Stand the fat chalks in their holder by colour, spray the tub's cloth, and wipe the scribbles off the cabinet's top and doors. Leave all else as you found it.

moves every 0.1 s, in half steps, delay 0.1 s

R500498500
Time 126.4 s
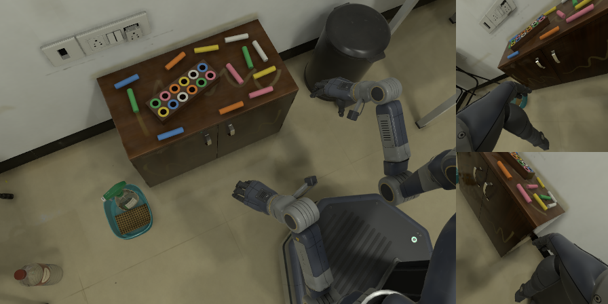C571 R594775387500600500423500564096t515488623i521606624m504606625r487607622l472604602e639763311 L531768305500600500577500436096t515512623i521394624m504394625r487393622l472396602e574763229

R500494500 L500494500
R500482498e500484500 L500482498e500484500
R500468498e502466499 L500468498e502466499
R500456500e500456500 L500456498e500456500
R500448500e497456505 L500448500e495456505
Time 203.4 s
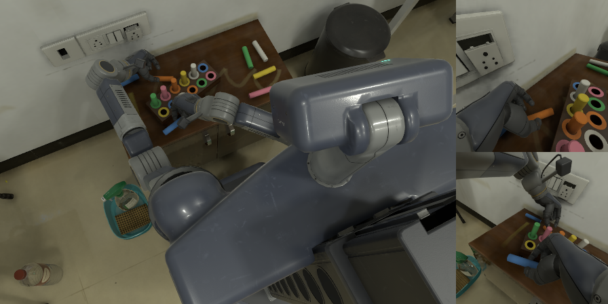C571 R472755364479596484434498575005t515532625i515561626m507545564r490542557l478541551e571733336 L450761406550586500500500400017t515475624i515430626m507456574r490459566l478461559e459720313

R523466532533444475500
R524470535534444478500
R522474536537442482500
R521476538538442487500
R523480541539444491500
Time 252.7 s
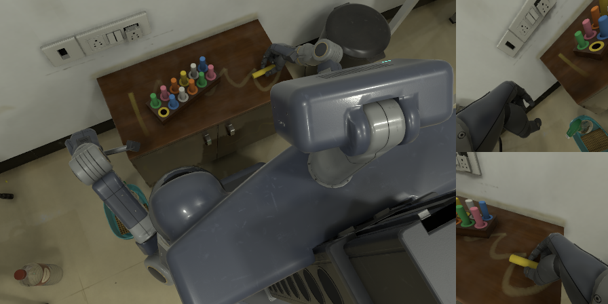C571 R540763413459589480453498588005t515532624i515560626m507545563r490542557l478541551e584736326 L416739328484598492542500409017t515476624i515431625m507457574r490460566l479461560e471732258

R439454446526488478500
R429458439531484473500
R421462437532482471500
R414464438534482469500
R414468440534482469500
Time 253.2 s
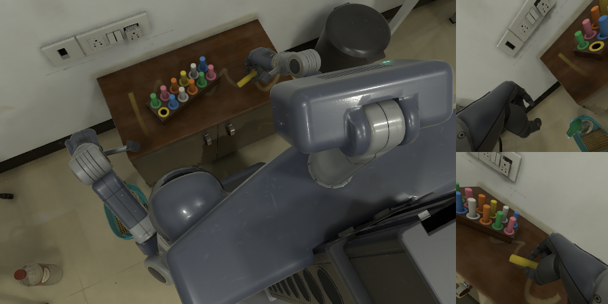C571 R520751397486599504438488577005t515532624i515560626m507545563r490543556l478541551e586736319 L416739328484598492542500409017t515476624i515431625m507457574r490460566l479461560e471732258

R412472441536482470500
R409476444536482470500
R408480446537482468500e471494575
R407482450537482468500
R406486454537482468500
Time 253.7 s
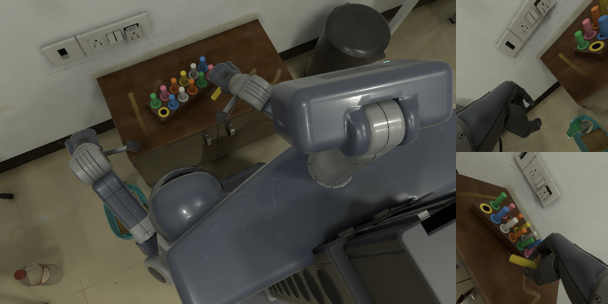C571 R498745384510594534423485562005t515532624i515560626m507545563r490543556l478541551e579735334 L416739328484598492542500409017t515476624i515431625m507457574r490460566l479461560e471732258

R402490453537482468500
R401496457537482468500
R402500461537480468500
R405504468536482470500
R412510474531484473500
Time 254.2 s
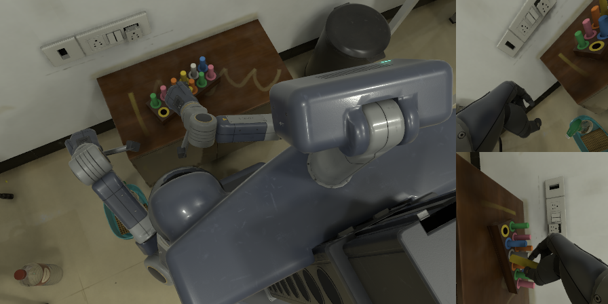C571 R472743374527570567410492544005t515532624i515560626m507545563r490543556l478541551e553724348 L416739328484598492542500409017t515476624i515431625m507457574r490460566l479461560e471732258

R429516480524486479500
R450520488518488484500
R473520493511492490500
R488516497
R498510500
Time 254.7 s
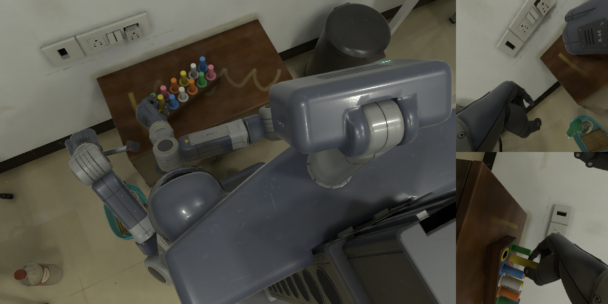C571 R457747371529551581406500534005t515532624i515560626m507545563r490543556l478541551e540717345 L416739328484598492542500409017t515476624i515431625m507457574r490460566l479461560e471732258

hold
hold
R502498500500500500500
hold
R502502500
R502506500
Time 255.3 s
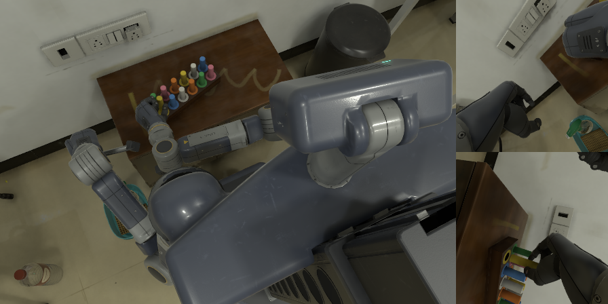C571 R457748371529551581406500534005t515532624i515560626m507545563r490543556l478541551e540718345 L416739328484598492542500409017t515476624i515431625m507457574r490460566l479461560e471732258

R504508501
R502508499
R502510499
R502510500
R502508500
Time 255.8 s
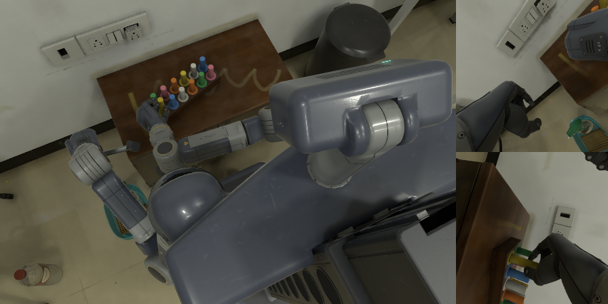C571 R457751371529551581406500534005t515532624i515560626m507545563r490543556l478541551e541718345 L416739328484598492542500409017t515476624i515431625m507457574r490460566l479461560e471732258

R500506500
hold
R502500500
hold
hold
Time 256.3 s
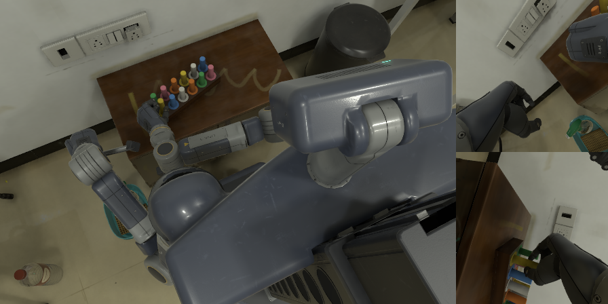C571 R457752371529551581406500534005t515532624i515560626m507545563r490543556l478541551e541718345 L416739328484598492542500409017t515476624i515431625m507457574r490460566l479461560e471732258

R500504498
R500510498
R502514500
R502514500t501507498i501493498
R500510498t500502499i500498499
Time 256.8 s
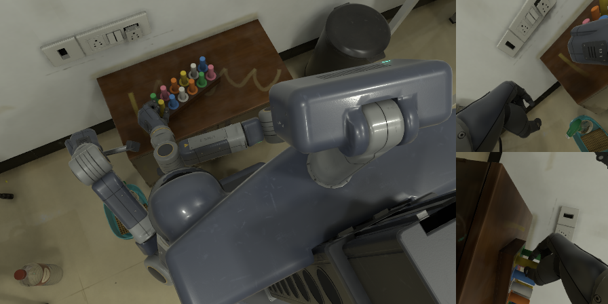C571 R457755371529551581406500534005t515532624i515560626m507545563r490543556l478541551e541718344 L416739328484598492542500409017t515476624i515431625m507457574r490460566l479461560e471732258

R500506498t500499500i500501500
R502504500t500498500i500502500
Rt500497500i500503500
Rt500496500i499504500
R500498498t500496500i499506500m500500502r500498503l500499502
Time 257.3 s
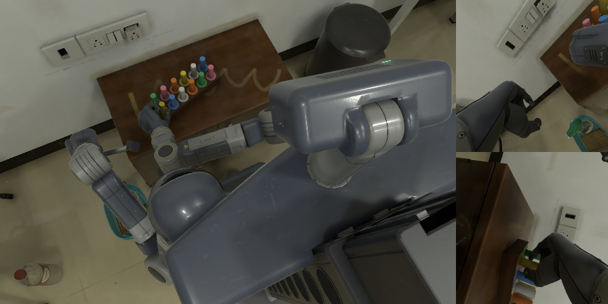C571 R457756371529551581406500534011t515528624i515564626m507545563r490543556l478541551e541719344 L416739328484598492542500409017t515476624i515431625m507457574r490460566l479461560e471732258

R499490494m500499507r500497504l500498505
R499478489r500498507l500499504
R497462487m499500503
R501452488500502502500m499500502r500500504l501500502
R514448495498508508500m500500502
